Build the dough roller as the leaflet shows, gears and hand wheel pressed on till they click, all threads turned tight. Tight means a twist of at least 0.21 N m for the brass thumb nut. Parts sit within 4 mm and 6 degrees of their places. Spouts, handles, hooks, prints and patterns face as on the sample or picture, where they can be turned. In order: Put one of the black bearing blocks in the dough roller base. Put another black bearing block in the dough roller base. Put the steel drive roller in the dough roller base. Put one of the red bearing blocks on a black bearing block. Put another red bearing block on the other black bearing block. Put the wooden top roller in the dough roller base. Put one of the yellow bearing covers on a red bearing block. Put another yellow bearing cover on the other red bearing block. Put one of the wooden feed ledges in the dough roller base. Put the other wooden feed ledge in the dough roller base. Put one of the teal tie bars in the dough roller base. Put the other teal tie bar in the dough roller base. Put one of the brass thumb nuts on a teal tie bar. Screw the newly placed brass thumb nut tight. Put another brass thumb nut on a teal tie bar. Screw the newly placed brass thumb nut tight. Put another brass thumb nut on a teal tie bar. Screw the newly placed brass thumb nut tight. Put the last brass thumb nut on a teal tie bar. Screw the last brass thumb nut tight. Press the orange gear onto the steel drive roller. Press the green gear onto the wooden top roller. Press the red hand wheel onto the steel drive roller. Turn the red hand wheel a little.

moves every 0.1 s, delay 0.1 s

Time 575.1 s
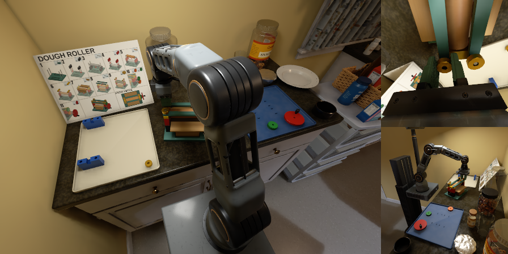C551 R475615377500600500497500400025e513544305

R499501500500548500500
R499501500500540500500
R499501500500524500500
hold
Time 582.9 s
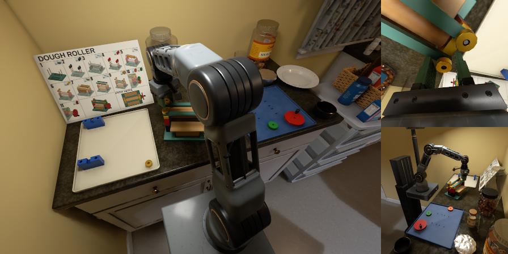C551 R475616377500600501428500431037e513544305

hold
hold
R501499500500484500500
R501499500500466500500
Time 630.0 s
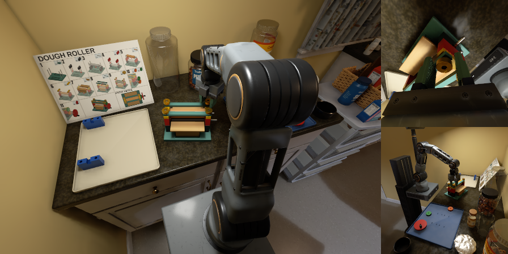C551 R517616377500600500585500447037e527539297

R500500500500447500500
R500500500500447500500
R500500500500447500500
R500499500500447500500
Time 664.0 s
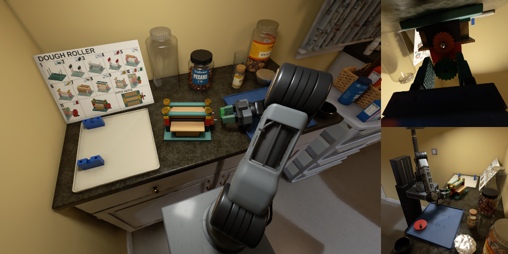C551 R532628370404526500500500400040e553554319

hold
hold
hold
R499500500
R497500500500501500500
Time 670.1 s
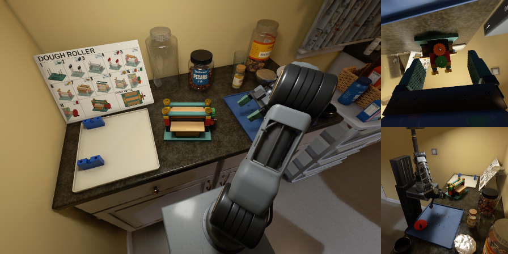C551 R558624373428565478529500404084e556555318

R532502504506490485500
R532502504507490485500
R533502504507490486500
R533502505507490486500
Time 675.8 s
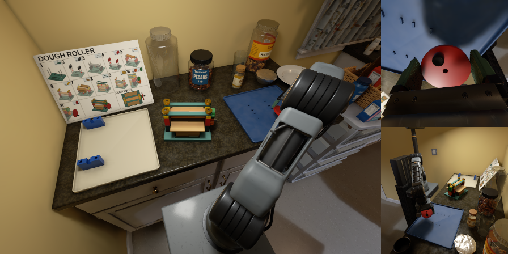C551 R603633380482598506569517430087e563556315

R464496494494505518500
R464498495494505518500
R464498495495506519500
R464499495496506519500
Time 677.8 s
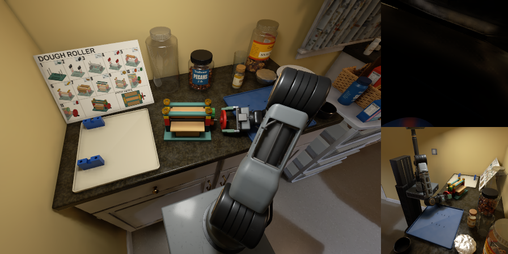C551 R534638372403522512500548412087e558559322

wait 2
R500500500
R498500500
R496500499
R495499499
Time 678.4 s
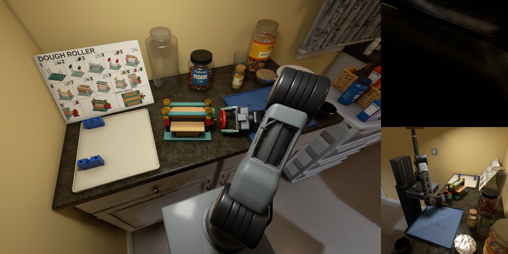C551 R534638372403523512500548412087e557559322

R495499500
R495500500
R495500500
R495500500
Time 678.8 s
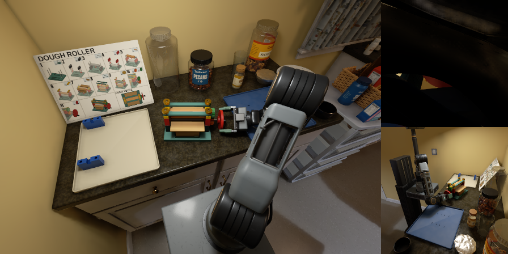C551 R532638372403523512500548412087e556558322

R495500500
R495500500
R495499500
R495499500
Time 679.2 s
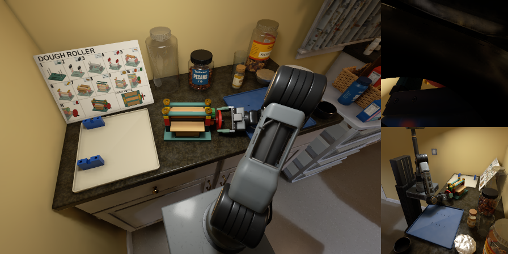C551 R529638372403523512500548412087e555558322

R495500500
R495500500
R495500500
R495500500
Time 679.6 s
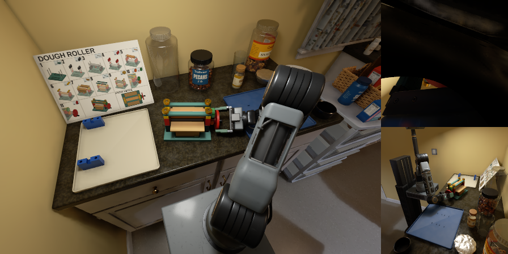C551 R527638372403523512500548412087e554557322

R495500500
hold
R497500500
hold
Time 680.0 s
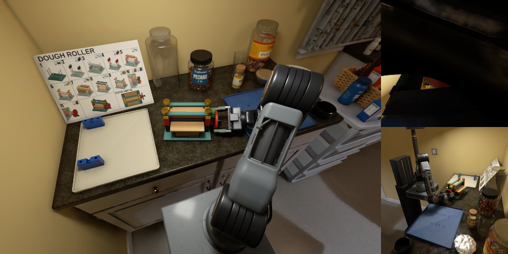C551 R526638372403523512500548412087e553557322

hold
R501500500
R504500500
hold
R503500500
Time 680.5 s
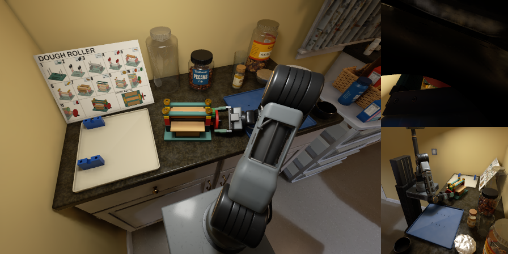C551 R527638372403523512500548412087e554557322

hold
hold
R501500500500500500510
hold
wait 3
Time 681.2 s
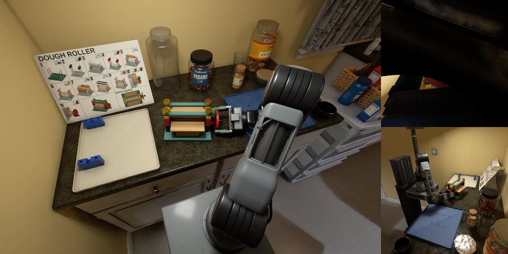C551 R527638372403523512500548412094e554557322

hold
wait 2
R508499500
R517496500
R528487500
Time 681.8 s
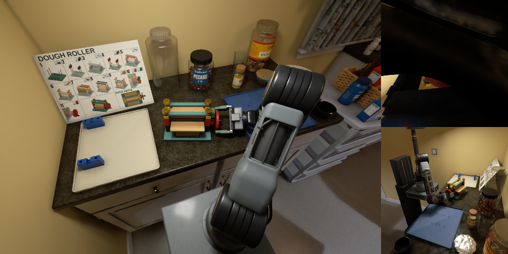C551 R528637372403523512500548412094e555558322

R535478500
R532467500
R524462500
R516468500
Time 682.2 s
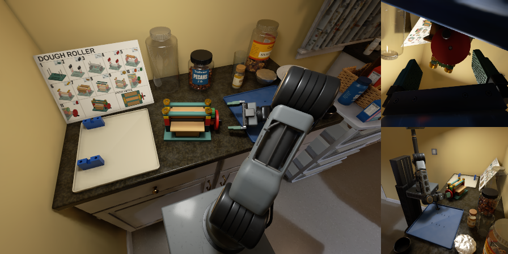C551 R541629372403523512500548412094e558556317

R510479500500500500500
R505490500
hold
hold
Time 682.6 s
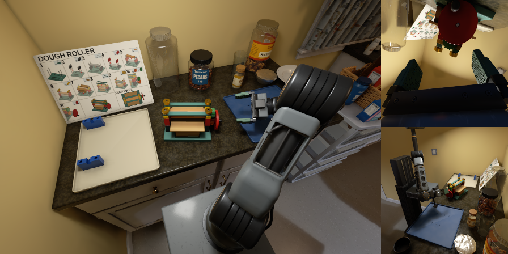C551 R546619372403523512500548412094e558552313

hold
R497504500499500500500
R494508500498500500500
R491513500496500500500
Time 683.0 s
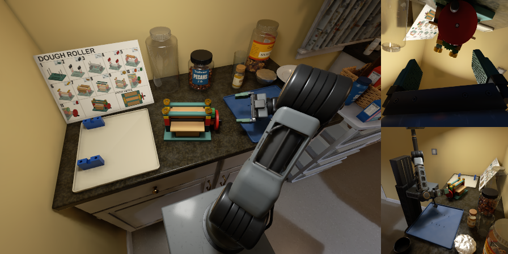C551 R546620372403523512500547412094e558552313

R488517499495500500500
R484523499493500500500
R482526499492500500500
R482525500493500500500
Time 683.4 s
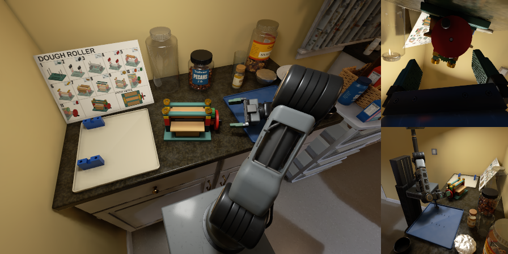C551 R540628371403524510500539408094e557554317

R484521499495500500500
R488515500497500500500
R491510500
R495505500
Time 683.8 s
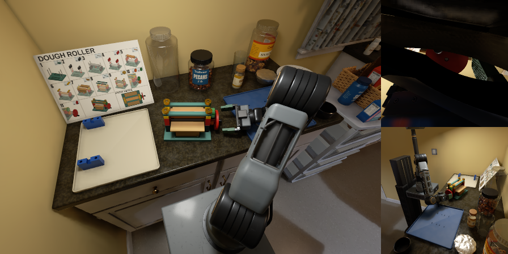C551 R534636371403524508500533406094e557558321

hold
hold
R497502500
R493503500501500500500
R490503500
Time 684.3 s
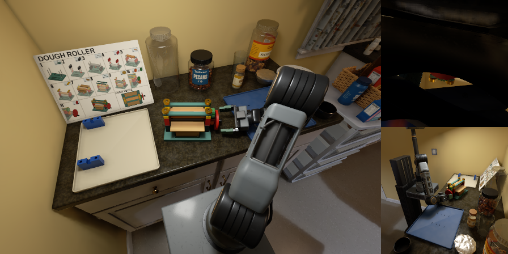C551 R532637371403524508500533406094e556558322

R490501500
R490501500
R491500500
hold
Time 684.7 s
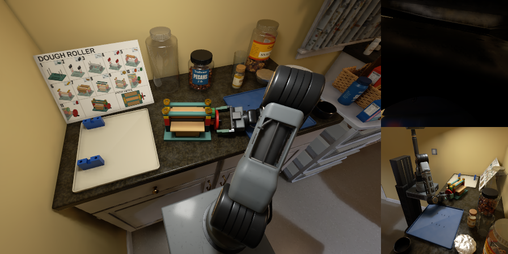C551 R528638371403524509500534406094e554558323

hold
hold
R500500500500500500488
hold
hold
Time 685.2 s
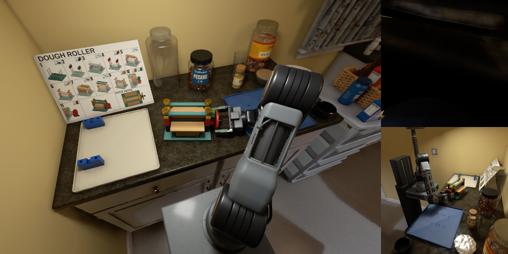C551 R527638371403524509500534406094e554558323

hold
hold
R500500500
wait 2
R500500500499500500500
R500500500497500500500
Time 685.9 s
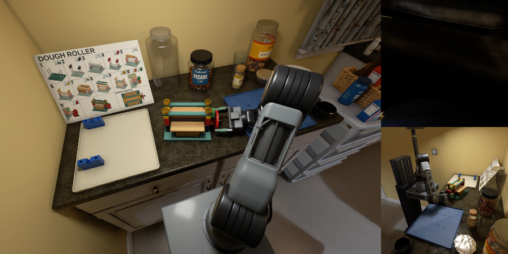C551 R527638371403524509500534406087e554558323

R500500500494500500500
R500500499492500500500
R500500499490500500500
R500500499489500500500
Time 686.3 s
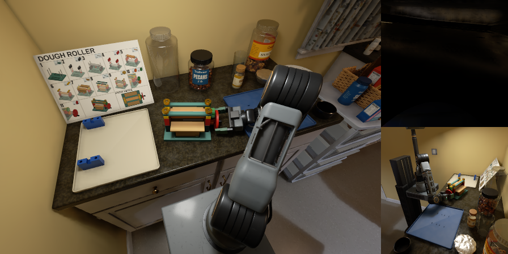C551 R527638371403525506500525403087e554558323

R500500499488500500500
R500500499488500500500
R500500498488500500500
R500500498489501500500
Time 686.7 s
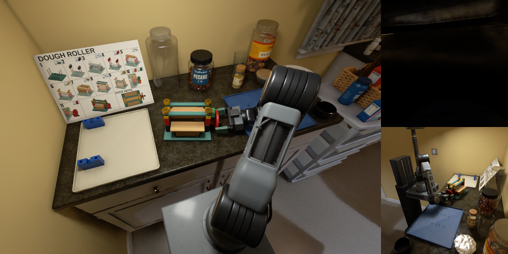C551 R527638371403526501501507400087e554558324

R500500499489500500500
R500500499488500500500
R500500499489500500500
R500500499491500500500
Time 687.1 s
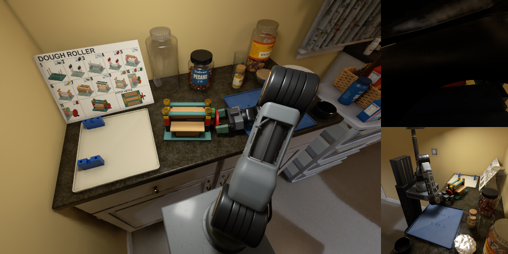C551 R527638370403525497500489401087e553559324

R500500499494500500500
R500500500496500500500
hold
R500500500
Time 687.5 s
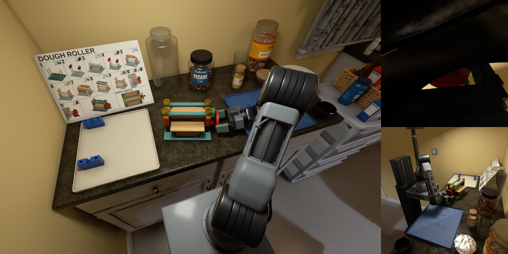C551 R527638370403525495501481402087e554560325

hold
hold
R500500500500501500510
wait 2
R500500500500500500500
hold
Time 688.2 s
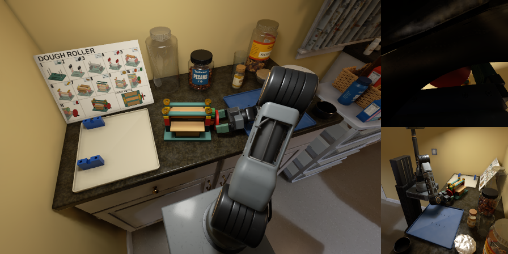C551 R527638370403525495500481402093e554560325

hold
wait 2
R507498500
R516495500
R526486500
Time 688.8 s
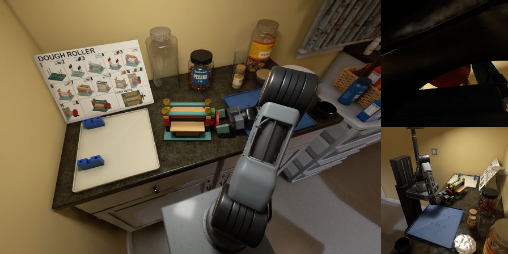C551 R528638370403525495500481402094e554560325

R531476500
R529467500
R523463500
R515469500
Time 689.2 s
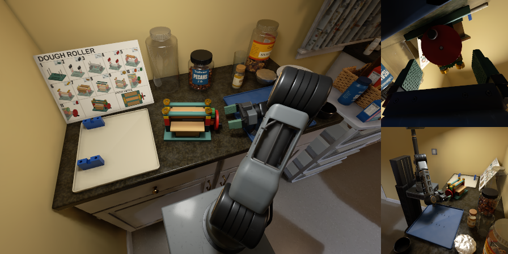C551 R540628370403525495500481402094e557557320

R509480500
R505491501
hold
R500500500
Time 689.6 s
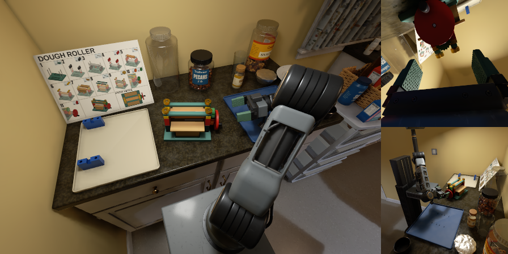C551 R544619370403525495500481402094e557554316

hold
hold
hold
hold
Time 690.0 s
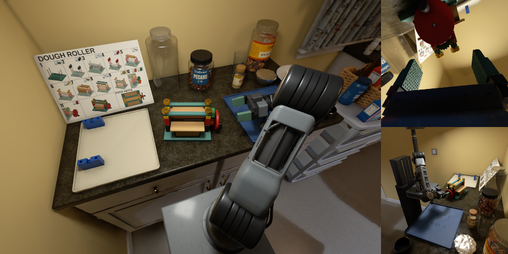C551 R545619370403525495500481402094e557554316

hold
hold
hold
hold
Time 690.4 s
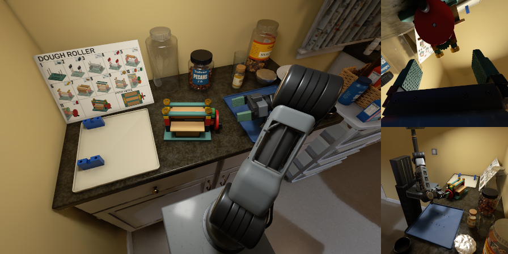C551 R544619370403525495500481402094e557554316

done
